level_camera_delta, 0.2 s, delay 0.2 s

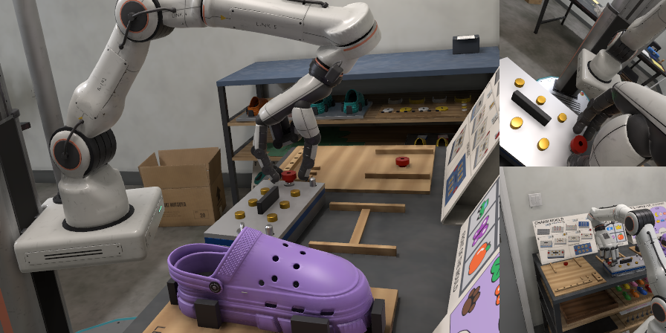R 38 352 1006, 0 100 -1, -95 0 32, 33, tips 21 39 176, 34 93 178, 9 93 177, -14 57 84, -31 58 75. Base. Camera 1224, -4 31 95, 99 11 0

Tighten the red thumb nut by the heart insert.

R492497502500500500501t500500500i500500500m500500500r500500506l501498508 B500500500
